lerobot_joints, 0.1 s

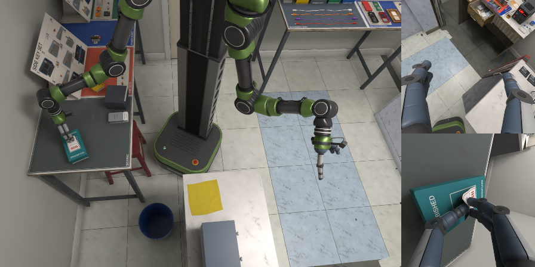R joints 35 21 64 8 -84 -90, 563 -415 69, 44 60 -67, 40 54 74, 0, tips 0 -6 144, 12 6 146, -12 6 146. L joints 82 12 118 46 -91 89, 252 738 346, 20 61 -77, 97 -23 7, 126, tips 0 75 145, 12 -74 147, -12 -74 147. Torso joints 779. Base. Camera 856 377 1332, -44 -14 -89, -43 90 6
{"right_j1.pos": 35.2, "right_j2.pos": 20.6, "right_j3.pos": 63.7, "right_j4.pos": 8.0, "right_j5.pos": -84.4, "right_j6.pos": -89.7, "right_grip.pos": 0, "right_thumb_x.pos": 0.0, "right_thumb_y.pos": -6.1, "right_thumb_z.pos": 144.1, "right_index_x.pos": 11.5, "right_index_y.pos": 6.0, "right_index_z.pos": 146.0, "right_middle_x.pos": -11.5, "right_middle_y.pos": 5.8, "right_middle_z.pos": 146.0, "left_j1.pos": 81.8, "left_j2.pos": 11.9, "left_j3.pos": 118.1, "left_j4.pos": 46.4, "left_j5.pos": -91.0, "left_j6.pos": 89.4, "left_grip.pos": 100, "left_thumb_x.pos": 0.0, "left_thumb_y.pos": 75.2, "left_thumb_z.pos": 145.4, "left_index_x.pos": 11.5, "left_index_y.pos": -74.1, "left_index_z.pos": 146.5, "left_middle_x.pos": -11.5, "left_middle_y.pos": -74.1, "left_middle_z.pos": 146.5, "t1.pos": 778.7, "forward.pos": 0.0, "left.pos": 0.0, "turn_left.pos": 0.0}

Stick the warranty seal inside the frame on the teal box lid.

{"right_j1.pos": 32.7, "right_j2.pos": 20.3, "right_j3.pos": 65.6, "right_j4.pos": 2.2, "right_j5.pos": -85.9, "right_j6.pos": -86.6, "right_grip.pos": 0, "right_thumb_x.pos": 0.0, "right_thumb_y.pos": 0.8, "right_thumb_z.pos": 140.7, "right_index_x.pos": 11.5, "right_index_y.pos": -1.0, "right_index_z.pos": 142.7, "right_middle_x.pos": -11.5, "right_middle_y.pos": -1.9, "right_middle_z.pos": 142.3, "left_j1.pos": 81.8, "left_j2.pos": 11.9, "left_j3.pos": 118.0, "left_j4.pos": 46.3, "left_j5.pos": -91.1, "left_j6.pos": 89.4, "left_grip.pos": 100, "left_thumb_x.pos": 0.0, "left_thumb_y.pos": 75.2, "left_thumb_z.pos": 145.4, "left_index_x.pos": 11.5, "left_index_y.pos": -74.1, "left_index_z.pos": 146.5, "left_middle_x.pos": -11.5, "left_middle_y.pos": -74.1, "left_middle_z.pos": 146.5, "t1.pos": 778.7, "forward.pos": 0.0, "left.pos": 0.0, "turn_left.pos": 0.0}
